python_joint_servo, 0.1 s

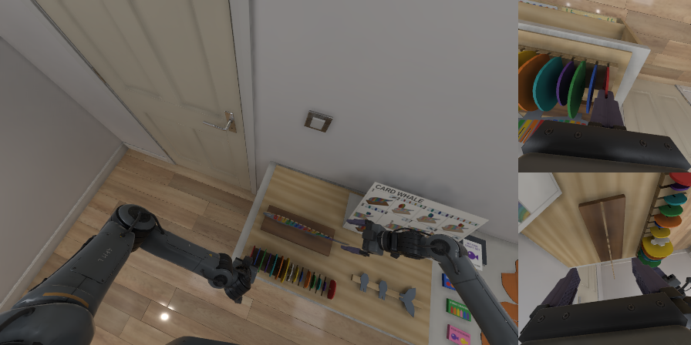R joints -6 55 -18 90 -58 2 8, 348 -323 223, 15 60 -79, -97 24 0, 94. L joints 42 20 -126 98 -11 -64 121, 205 49 113, 33 -8 -94, 24 97 0, 3. Torso joints 771. Base. Camera 218 8 1040, 39 5 -92, 13 -99 0
right.servo_j([-0.111, 0.955, -0.311, 1.578, -1.020, 0.043, 0.137])
right.gripper.move(0.094)
left.servo_j([0.738, 0.351, -2.197, 1.705, -0.186, -1.119, 2.106])
left.gripper.move(0.003)
torso.move(0.771)
base.move(0.000, 0.000, 0.000)

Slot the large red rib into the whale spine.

left.servo_j([0.738, 0.387, -2.145, 1.771, -0.231, -1.156, 2.097])
left.gripper.move(0.000)
